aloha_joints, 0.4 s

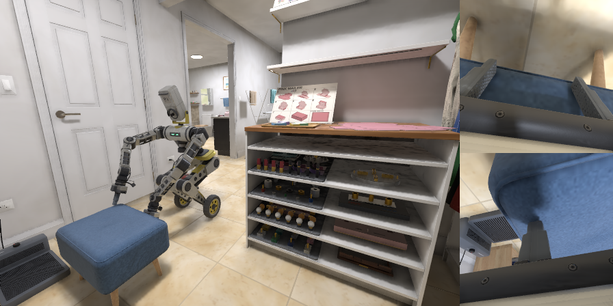R joints 82 9 -123 61 -108 43 -111, 599 -81 375, 42 0 -91, 0 100 0, 0. L joints 56 8 -120 48 44 -32 83, 515 108 197, 43 -1 -90, 0 100 -1, 110. Torso joints 20. Base. Camera 1188 1197 957, -82 -52 -22, -53 85 -2
[0.976, 0.145, -2.102, 0.829, 0.775, -0.559, 1.456, 1.00, 1.431, 0.164, -2.151, 1.060, -1.880, 0.753, -1.937, 0.00, 0.020, 0.000, 0.000, 0.000]

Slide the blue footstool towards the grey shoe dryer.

[0.979, 0.140, -2.099, 0.806, 0.752, -0.551, 1.466, 1.00, 1.432, 0.164, -2.152, 1.061, -1.881, 0.753, -1.935, 0.00, 0.020, 0.004, 0.000, 0.000]
